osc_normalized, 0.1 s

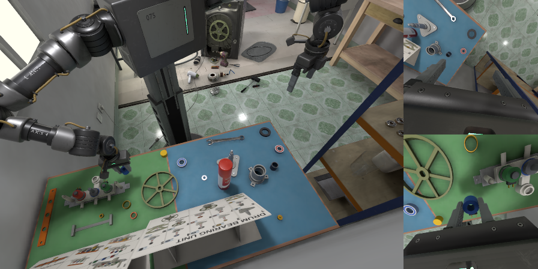R 280 -435 113, 0 0 -100, -42 -91 0, 33. L 564 287 384, 0 0 -100, 0 100 0, 110. Base. Camera 803 -338 852, -49 32 -81, 61 79 -6

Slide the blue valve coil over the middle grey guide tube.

[-0.039, -0.171, 0.009, -0.007, -0.003, 0.006, 1.00, 0.000, 0.000, 0.000, 0.000, 0.000, 0.000, -1.00, 0.000, 0.000, 0.000]
